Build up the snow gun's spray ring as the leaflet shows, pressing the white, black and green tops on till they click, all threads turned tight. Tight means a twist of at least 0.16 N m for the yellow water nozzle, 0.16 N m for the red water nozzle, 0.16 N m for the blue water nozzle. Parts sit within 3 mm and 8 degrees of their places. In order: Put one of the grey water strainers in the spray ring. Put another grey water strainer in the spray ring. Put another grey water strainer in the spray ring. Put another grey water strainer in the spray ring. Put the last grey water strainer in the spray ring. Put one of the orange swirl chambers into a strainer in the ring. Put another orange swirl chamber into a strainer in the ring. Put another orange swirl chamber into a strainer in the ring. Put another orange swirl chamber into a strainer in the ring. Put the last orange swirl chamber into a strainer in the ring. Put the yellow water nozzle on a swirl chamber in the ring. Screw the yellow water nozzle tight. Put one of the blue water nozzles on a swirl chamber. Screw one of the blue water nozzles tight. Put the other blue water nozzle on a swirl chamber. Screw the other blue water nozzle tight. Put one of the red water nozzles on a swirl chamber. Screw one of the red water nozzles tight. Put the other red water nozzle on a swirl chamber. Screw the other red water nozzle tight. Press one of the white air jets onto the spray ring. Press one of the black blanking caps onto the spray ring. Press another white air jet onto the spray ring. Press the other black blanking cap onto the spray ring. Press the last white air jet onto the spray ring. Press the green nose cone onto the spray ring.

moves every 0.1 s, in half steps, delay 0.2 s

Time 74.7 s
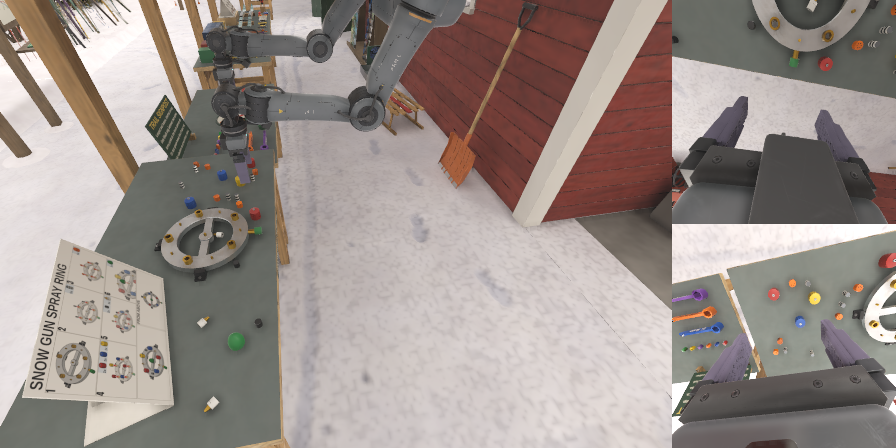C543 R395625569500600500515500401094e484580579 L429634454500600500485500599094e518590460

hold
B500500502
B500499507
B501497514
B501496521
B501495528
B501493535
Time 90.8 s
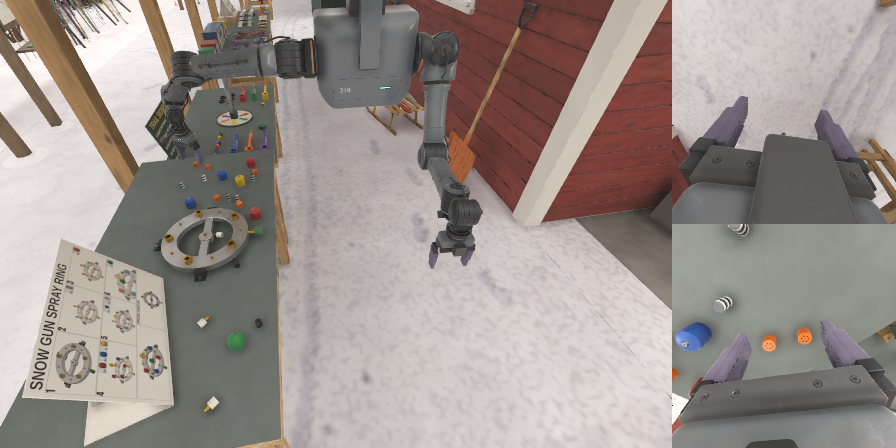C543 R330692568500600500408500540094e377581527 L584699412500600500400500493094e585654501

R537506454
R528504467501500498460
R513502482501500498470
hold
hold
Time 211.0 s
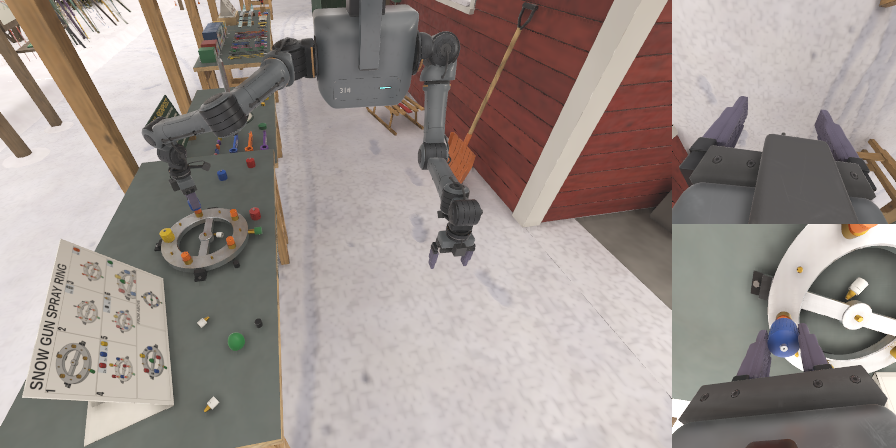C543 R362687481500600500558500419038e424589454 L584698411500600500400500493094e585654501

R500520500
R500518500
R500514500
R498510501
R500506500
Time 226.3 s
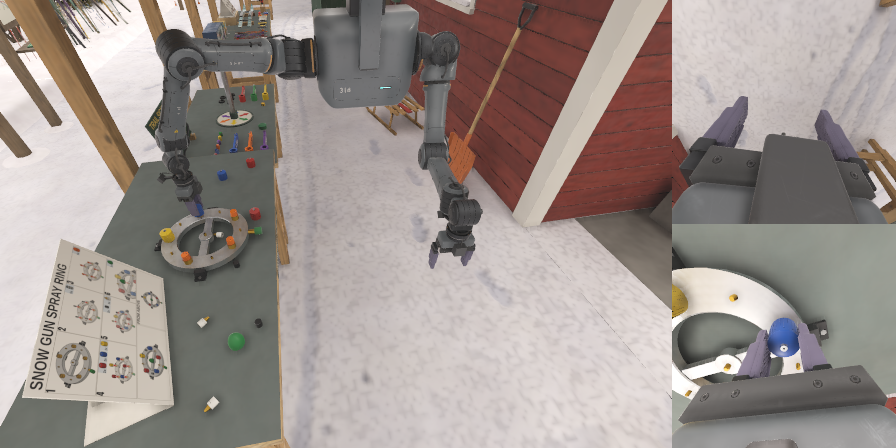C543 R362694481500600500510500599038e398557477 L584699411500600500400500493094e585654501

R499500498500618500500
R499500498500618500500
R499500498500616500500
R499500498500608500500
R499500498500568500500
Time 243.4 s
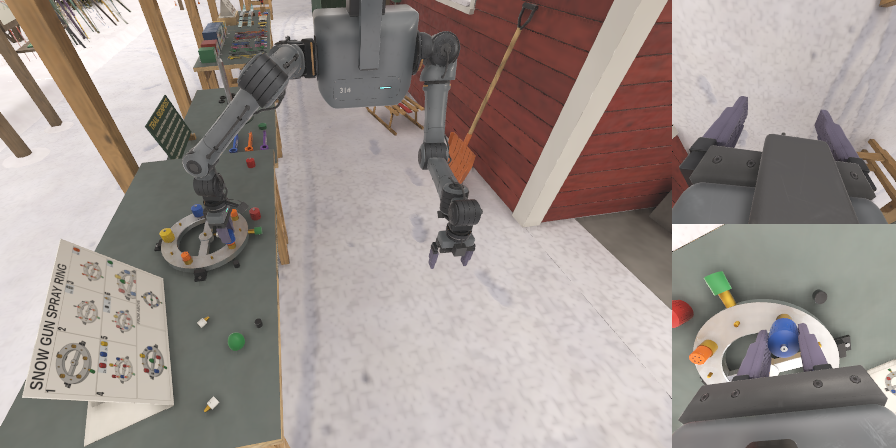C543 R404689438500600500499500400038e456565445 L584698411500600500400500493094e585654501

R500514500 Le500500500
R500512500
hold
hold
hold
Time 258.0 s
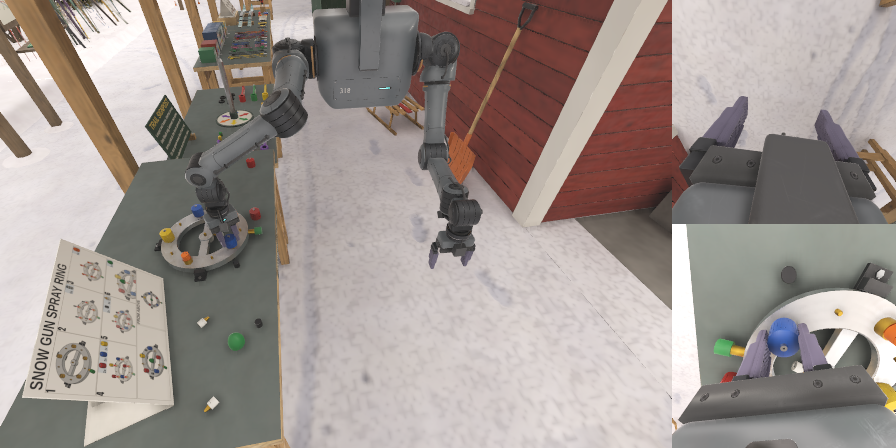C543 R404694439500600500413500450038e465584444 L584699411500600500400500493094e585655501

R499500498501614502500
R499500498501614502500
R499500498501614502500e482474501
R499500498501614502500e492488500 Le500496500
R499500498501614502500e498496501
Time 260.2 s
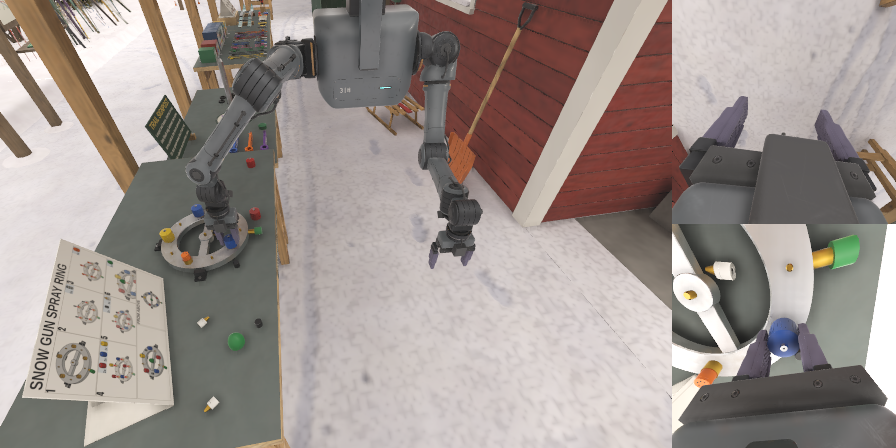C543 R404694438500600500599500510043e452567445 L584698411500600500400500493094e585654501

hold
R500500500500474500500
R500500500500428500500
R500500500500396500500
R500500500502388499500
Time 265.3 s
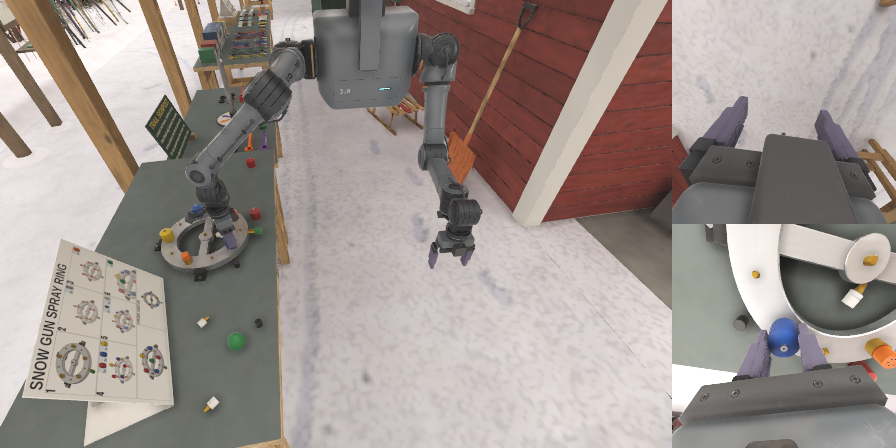C543 R404695438500600500457500590038e457573444 L583698411500600500400500493094e585655501

R500500500500606500500e502500499
R500500500501606502500e502498499
R500498500501606502500e500496500
R500498500500608500500e496494501 Le500504500
R500498500500604500500
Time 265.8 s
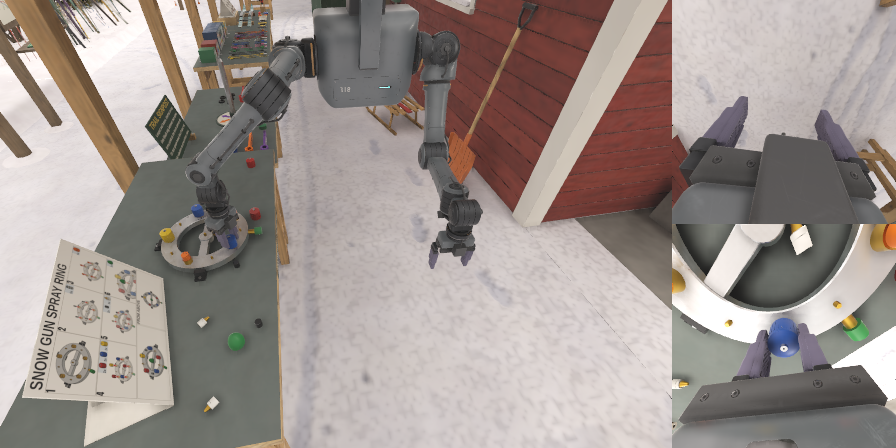C543 R404695438500600500554500584038e457573444 L584698411500600500400500493094e585654501

R500498500500592500500
R500498500500574500500
R500498500500548500500
R500498500500524500500
R500498500500512500500
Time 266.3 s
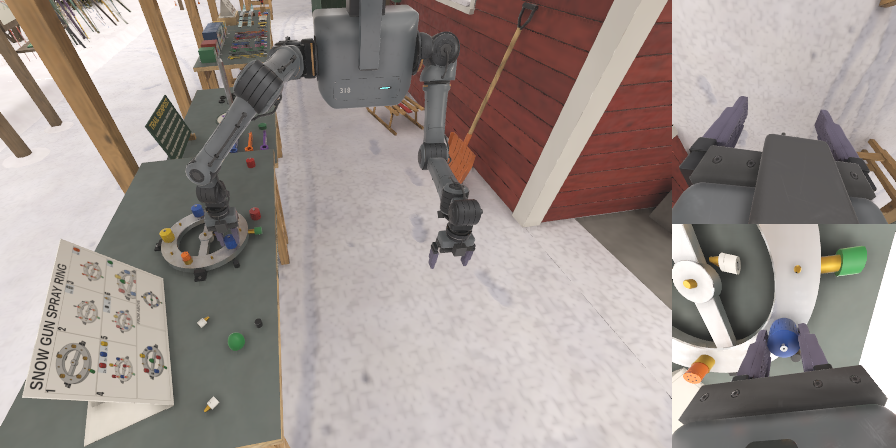C543 R404695438500600500599500515039e452568445 L584698411500600500400500493094e585654501

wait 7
R500498500500502500516
hold
hold
hold
hold
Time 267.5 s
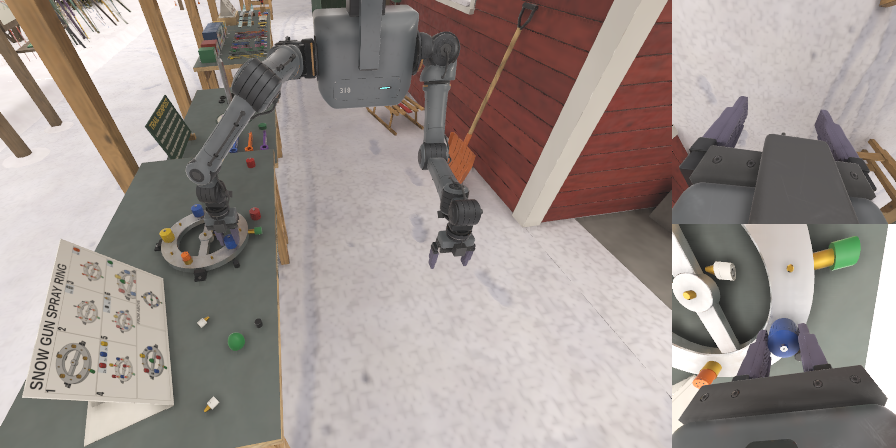C543 R404695438500600500599500511038e452567445 L584698411500600500400500493094e585654501

hold
R500486500
R500462500
R500438500500498500500
R501416504
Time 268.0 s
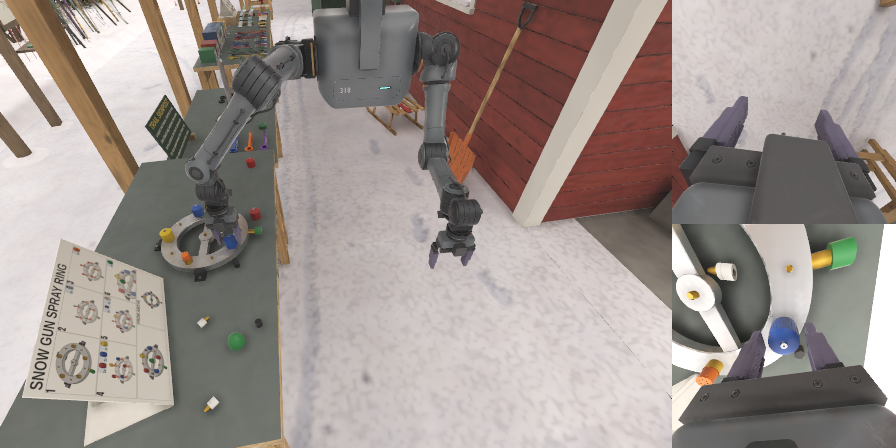C543 R404692439500600500600500510054e452566445 L584699411500600500400500493094e585654501

R507430523500476500500
R514472556500440500500
R520506575502412499500
R520518575502402499500
R516518570500398500500
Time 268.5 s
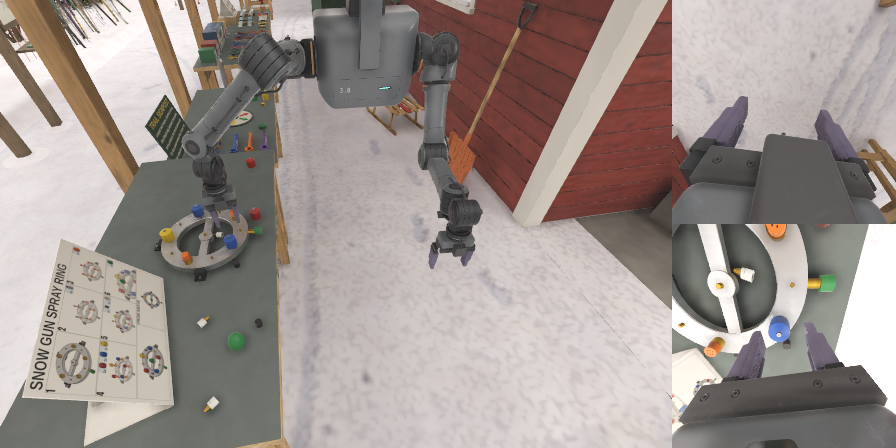C543 R407678449500600500587500549054e461557446 L584699411500600500400500493094e585654501

R516518568500398500500
R518518568500398500500
R518518568500396500500
R516518568502396499500
R516518568502398499500e497546497
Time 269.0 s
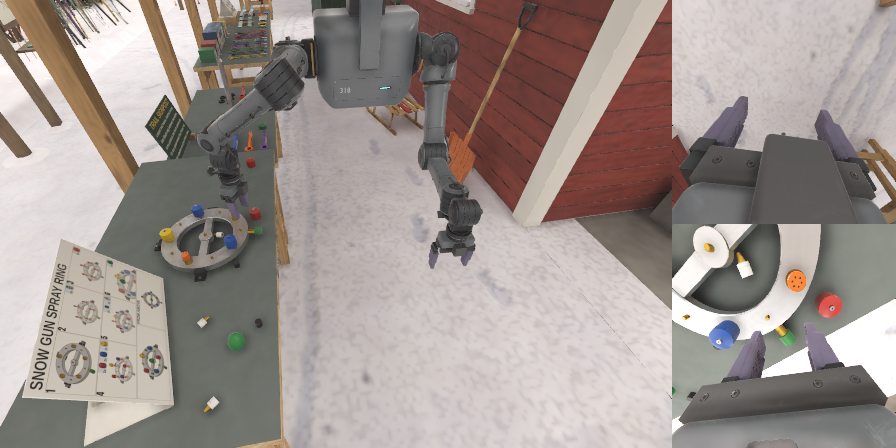C543 R411683466500600499519501598054e465567444 L584698411500600500400500493094e585654501

R516520562500398500500e494544500 Le501500502
R513524550500398500500
R508528535500404500500
R506532519499414498500
R502528508500438500500
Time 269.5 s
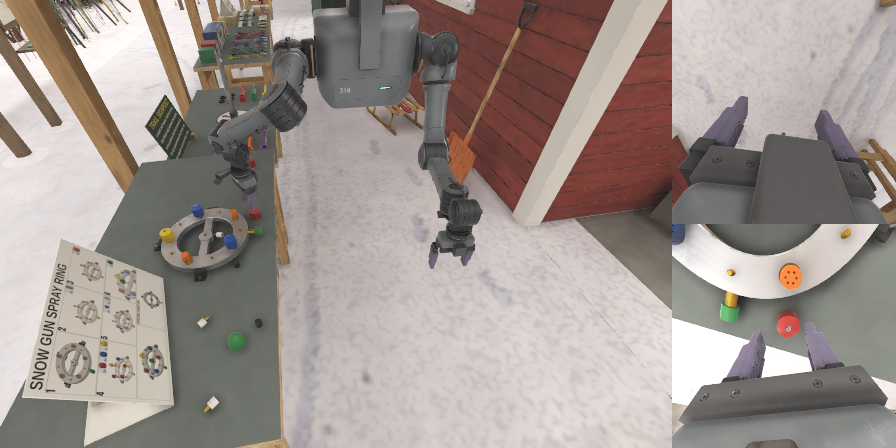C543 R415689482500600500430500571054e466580444 L584699411500600500400500493094e585654501

R501514502500472500500
hold
hold
R500512500
R500528500
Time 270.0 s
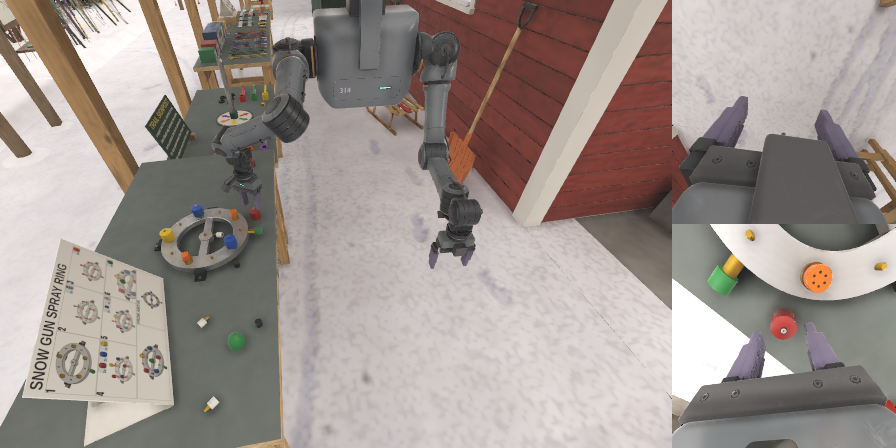C543 R415693484500600500409500541054e466588444 L584698411500600500400500493094e585654501

R500538500
R500540500
R500532500
R500520500
R500510500
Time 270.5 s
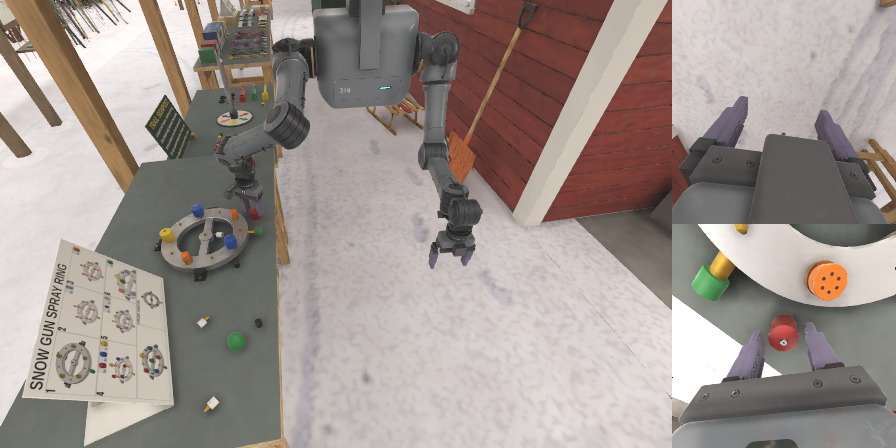C543 R415702484500600500409500541054e466594445 L584698411500600500400500493094e585654501

hold
hold
hold
R500500500500500500479
hold
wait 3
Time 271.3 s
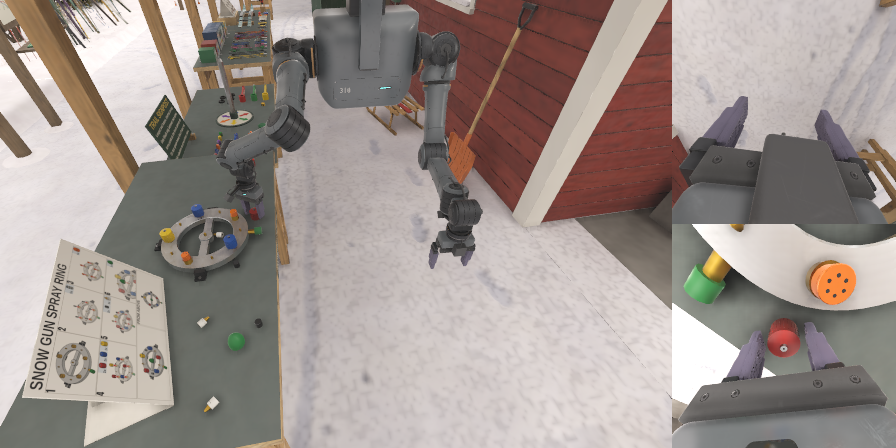C543 R415704484500600500409500541054e466596446 L584698411500600500400500493094e585654501

hold
R500486500500496500500
R499464498500488500500
R497450497500464500500
R495448497500428500500
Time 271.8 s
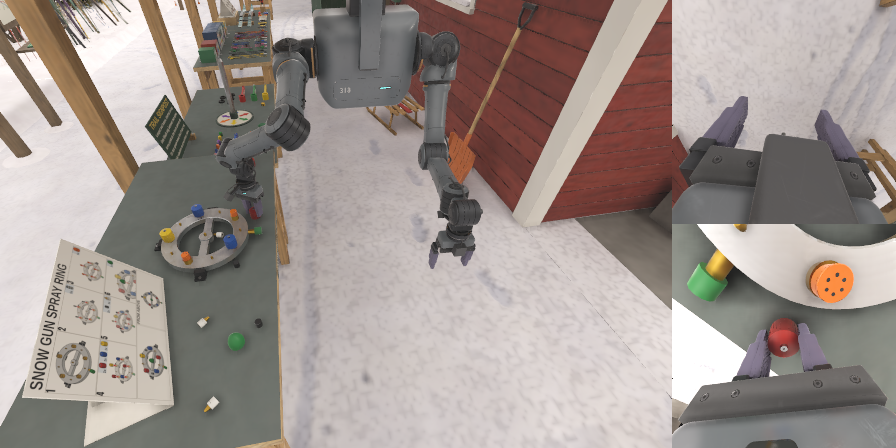C543 R416701484500600500408500539038e466595446 L584699411500600500400500493094e585654501

R493452498500406500500e506484498
R488456495500400500500e501484498
R480460489500398500500e495484497
R475464486500398500500e478468496
R471472486502396499500e474472497
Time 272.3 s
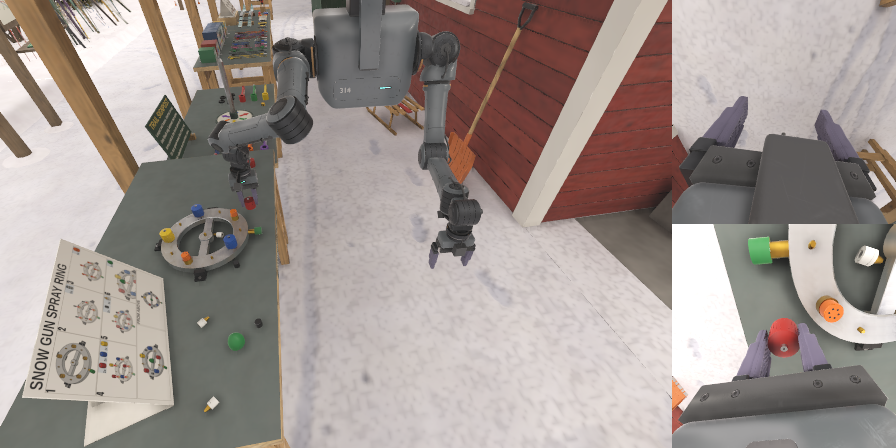C543 R413688483499600500406499465038e469590445 L584698411500600500400500493094e585654501

R466482483502398499500e470468496
R465490481500398500500e466478499
R467494480500398500500e480502502
R470498484500398500500e484506501
R475502486500398500500e479492500
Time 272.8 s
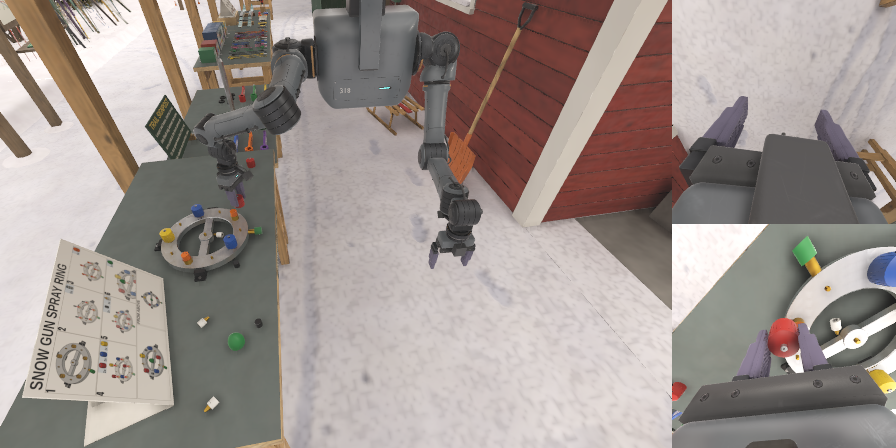C543 R404682478500600500477500403038e462582444 L583699411500600500400500493094e585654501

R480508489500400500500e485502500
R485514492500406500500e498522501
R493514496500430500500
R498508499500466500500
hold
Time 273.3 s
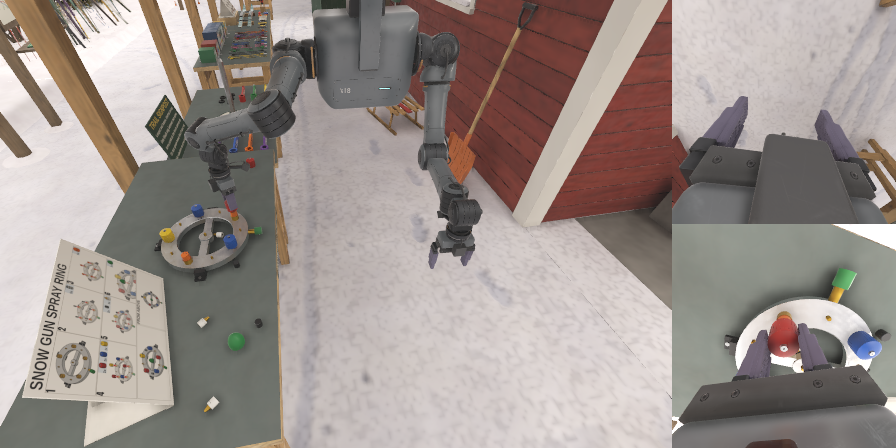C543 R399684475500600500563500422038e458585444 L584698411500600500400500493094e585655501

hold
R499500498
R499504498
R500512500
R501518502
R500518500
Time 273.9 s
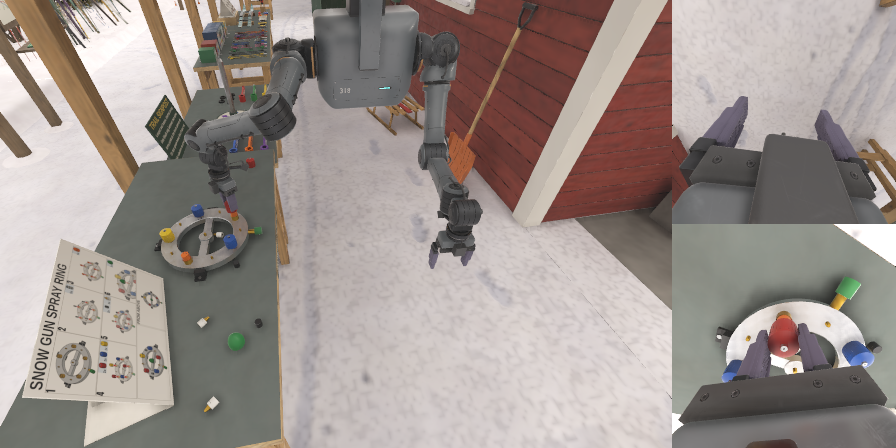C543 R399686475500600500569500428038e458587444 L584698411500600500400500493094e585654501

R500518500
R500518500
R500518500
R500516500
R500512500
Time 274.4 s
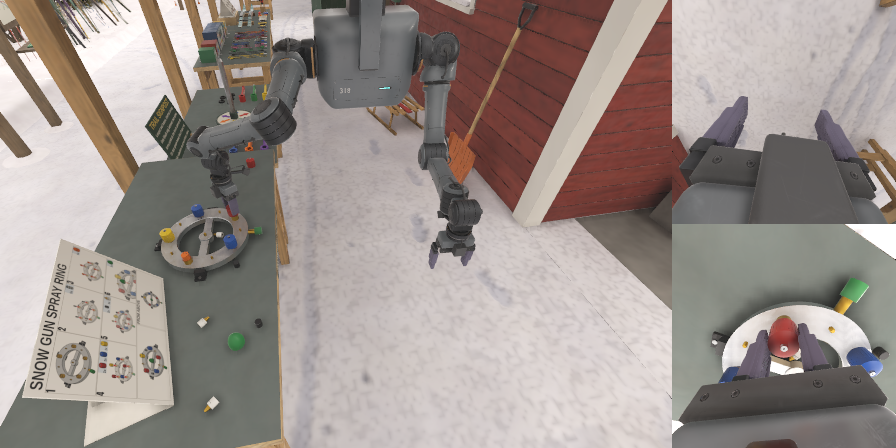C543 R399691475500600500569500428038e458590445 L584698411500600500400500493094e585654501

hold
hold
hold
hold
R499500498500546500500
R499500498500594500500e482470497
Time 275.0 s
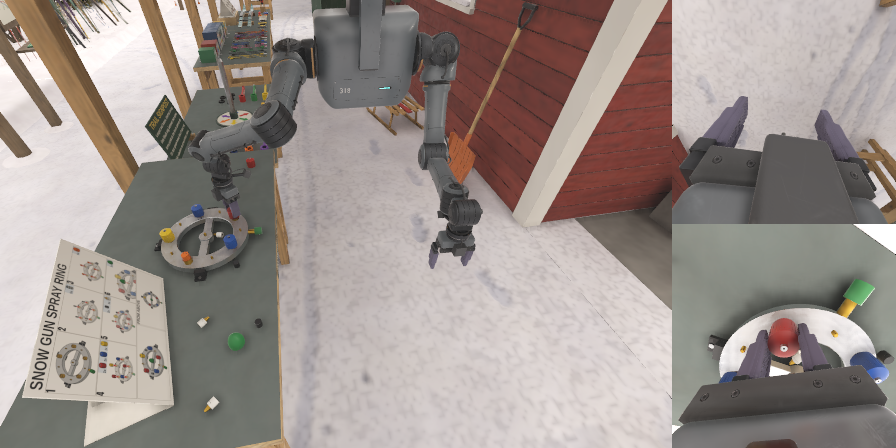C543 R399693475500600500569500428038e458592445 L584699411500600500400500493094e585654501

R498500499498610501500
R498500501498610501500
R498500501500610500500e479464498
R498500501500612500500
R498500501501612502500
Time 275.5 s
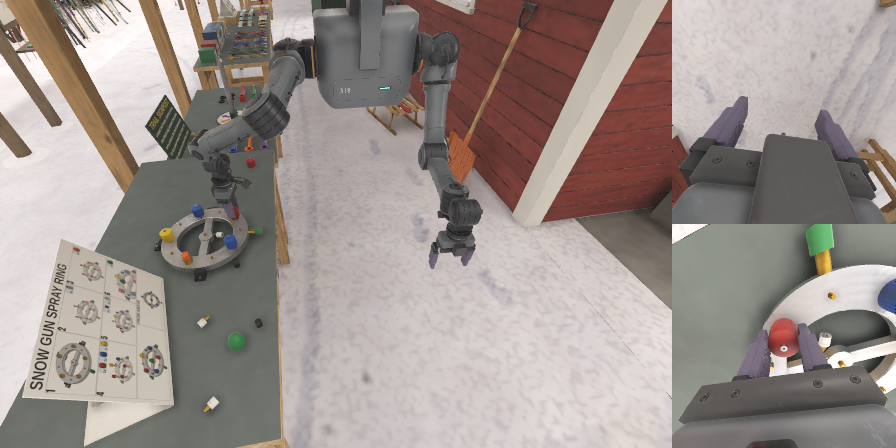C543 R399693475500600500489500401038e454586444 L584698411500600500400500493094e585654501

R498500501501612502500e477464500
R498500501500612500500
R500500500500612500500
R500500500501612502500
R500500500500610500500e469464509
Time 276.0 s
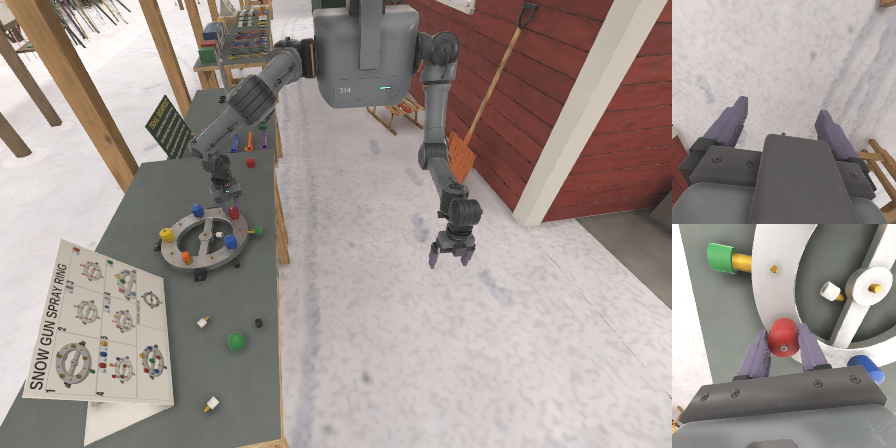C543 R399693475500600500408500462038e447576445 L584699411500600500400500493094e585654501

R500500500500610500500
R501500502501610502500
R501500502501612502500e468466513
R501500502501612502500
R500500500500612500500
